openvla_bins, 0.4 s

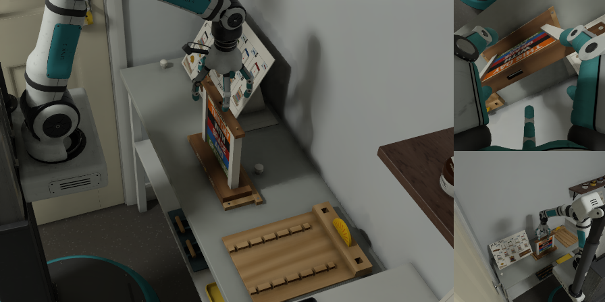R -17 -170 1740, -9 68 73, 88 -30 38, 129, tips 0 -74 147, 69 -22 147, 43 58 147, -42 58 147, -68 -22 147. Base. Camera 1360, 4 -73 -69

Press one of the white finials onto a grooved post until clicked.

99 78 179 141 98 91 163 128 136 128 118 132 128 121 120 128 134 120 128 139 132 128 128 128 128
